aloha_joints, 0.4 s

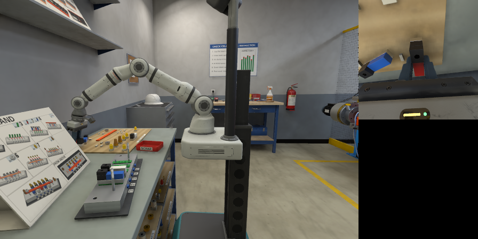R joints -12 53 71 -5 43 -162, 768 134 51, 23 -1 -97, 5 100 0, 22. Torso joints 527. Base. Camera 89 1102 347, 9 -98 -18, -100 -9 -2
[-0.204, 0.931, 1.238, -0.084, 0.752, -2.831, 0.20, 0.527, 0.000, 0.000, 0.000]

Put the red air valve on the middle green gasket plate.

[-0.204, 0.898, 1.227, -0.081, 0.796, -2.836, 0.09, 0.527, 0.000, 0.000, 0.000]
